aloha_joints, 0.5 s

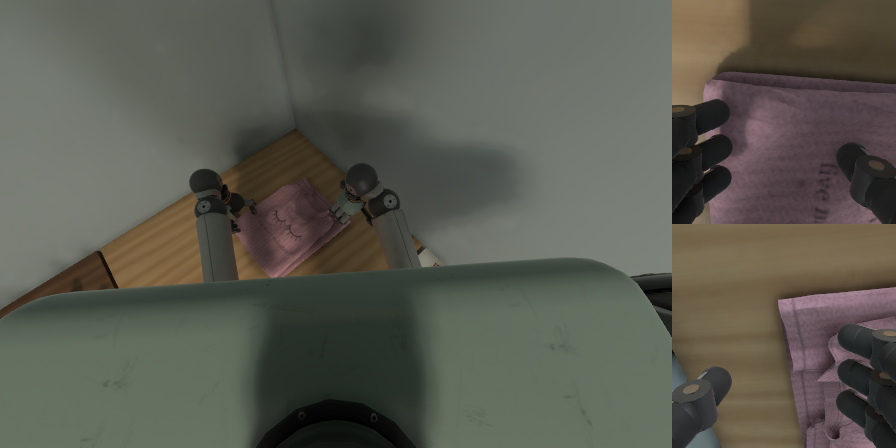R joints -1 -6 -14 111 -29 -101 -83, 458 -73 120, 18 5 -98, -57 82 -6, 64, tips 0 -42 145, 23 40 146, 0 40 146, -23 40 146. L joints 4 -2 14 97 -1 -99 114, 483 305 53, 3 -4 -100, 59 -80 5, 63, tips 0 41 145, 23 -40 147, 0 -39 147, -23 -40 147. Torso joints 863. Base. Head -4 66. Camera 113 -3 786, 40 -3 -91, -7 -100 0
[0.069, -0.038, 0.241, 1.692, -0.019, -1.728, 1.989, 0.50, 0.000, 0.041, 0.145, 0.023, -0.040, 0.147, 0.000, -0.039, 0.147, -0.023, -0.040, 0.147, -0.024, -0.096, -0.245, 1.930, -0.512, -1.761, -1.453, 0.51, 0.000, -0.042, 0.145, 0.023, 0.040, 0.146, 0.000, 0.040, 0.146, -0.023, 0.040, 0.146, 0.863, 0.000, 0.000, 0.000, -0.070, 1.151]

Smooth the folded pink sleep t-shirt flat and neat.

[-0.031, -0.076, 0.220, 1.848, -0.082, -1.779, 2.064, 0.51, 0.000, 0.042, 0.145, 0.023, -0.041, 0.147, 0.000, -0.040, 0.146, -0.023, -0.040, 0.147, -0.024, -0.095, -0.245, 1.928, -0.512, -1.759, -1.452, 0.50, 0.000, -0.042, 0.145, 0.023, 0.040, 0.146, 0.000, 0.040, 0.146, -0.023, 0.039, 0.146, 0.864, 0.000, 0.000, 0.000, -0.073, 1.150]
